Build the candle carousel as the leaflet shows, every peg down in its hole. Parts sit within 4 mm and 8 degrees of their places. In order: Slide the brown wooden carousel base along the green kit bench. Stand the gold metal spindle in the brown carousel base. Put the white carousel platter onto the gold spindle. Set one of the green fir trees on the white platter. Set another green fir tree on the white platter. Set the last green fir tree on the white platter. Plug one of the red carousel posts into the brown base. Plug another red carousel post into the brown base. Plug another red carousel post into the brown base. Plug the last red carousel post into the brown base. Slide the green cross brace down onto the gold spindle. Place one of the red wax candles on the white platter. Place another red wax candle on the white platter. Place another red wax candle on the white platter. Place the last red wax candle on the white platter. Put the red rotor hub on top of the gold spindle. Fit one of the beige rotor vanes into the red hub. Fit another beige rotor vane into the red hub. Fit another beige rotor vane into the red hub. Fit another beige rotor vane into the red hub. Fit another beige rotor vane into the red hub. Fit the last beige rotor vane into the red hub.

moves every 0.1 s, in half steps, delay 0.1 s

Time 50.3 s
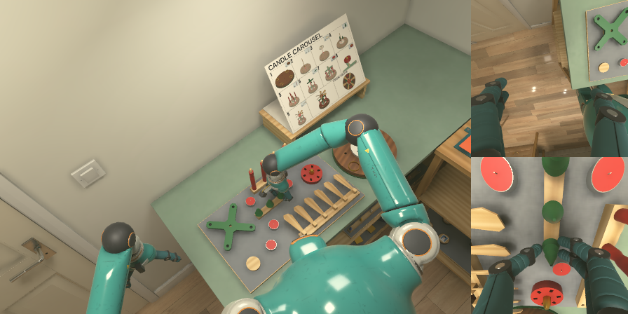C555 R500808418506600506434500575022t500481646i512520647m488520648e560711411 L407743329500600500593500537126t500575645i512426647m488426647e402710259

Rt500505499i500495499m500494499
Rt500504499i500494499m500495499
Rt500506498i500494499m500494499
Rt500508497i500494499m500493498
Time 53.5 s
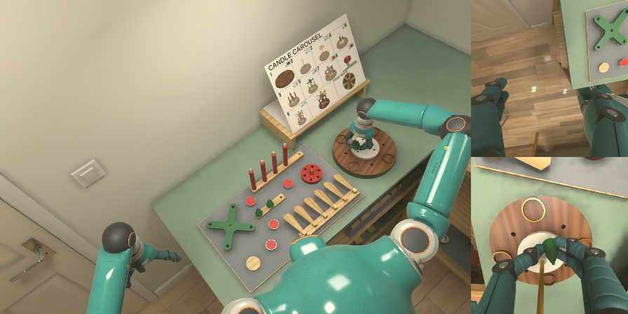C555 R580797461499600509425494566014t500485645i512515647m488515647e622711402 L407743329500600500593500537126t500575645i512426647m488426647e402710259

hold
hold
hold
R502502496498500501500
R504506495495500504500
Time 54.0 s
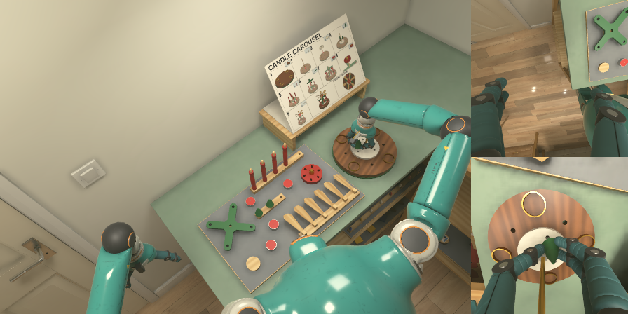C555 R580798461499600508425494566014t500485645i512515647m488515647e623712402 L407743329500600500593500537126t500575645i512426647m488426647e402710259

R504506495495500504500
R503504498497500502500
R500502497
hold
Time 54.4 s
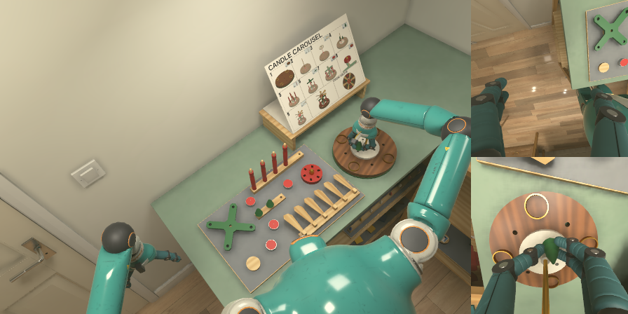C555 R581799460497600506425494566014t500485645i512515647m488515647e623712402 L407743329500600500593500537126t500575645i512426647m488426647e402710259

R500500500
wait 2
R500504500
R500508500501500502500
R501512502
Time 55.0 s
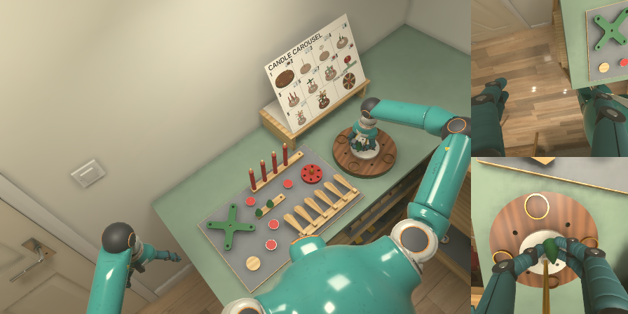C555 R581800460497600506425494566014t500485645i512515647m488515647e623713402 L407743329500600500593500537126t500575645i512426647m488426647e402710259

R501512502
R498510501500506500500
R497508502500514500500
R498506504500514500500
